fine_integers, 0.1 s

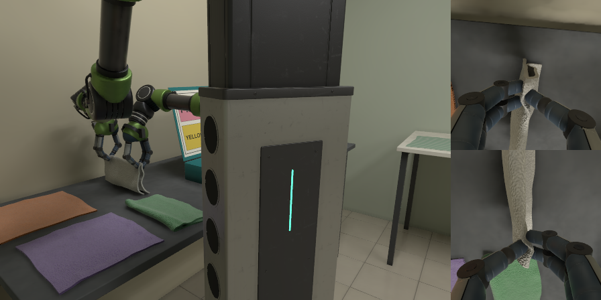R 473 174 103, 0 -2 -100, 46 -89 2, 0, tips 0 -6 141, 12 9 144, -12 8 144. L 642 262 102, -1 2 -100, 46 -89 -2, 0, tips 0 7 142, 12 -10 144, -12 -10 145. Base. Camera -583 299 399, 89 -38 -23, -40 -92 0
47261,17424,10277,30345,7400,-25,0,0,-609,14116,1152,868,14427,-1152,850,14411,64216,26220,10173,-30342,-7435,88,29,0,735,14155,1151,-966,14433,-1152,-1043,14483,0,0,0

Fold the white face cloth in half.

46296,19202,8799,30374,7409,20,0,0,1358,12966,1151,-939,13548,-1151,-953,13533,63232,28007,8671,-30330,-7445,76,0,0,-1354,12873,1152,825,13564,-1151,952,13485,-4,-16,-1
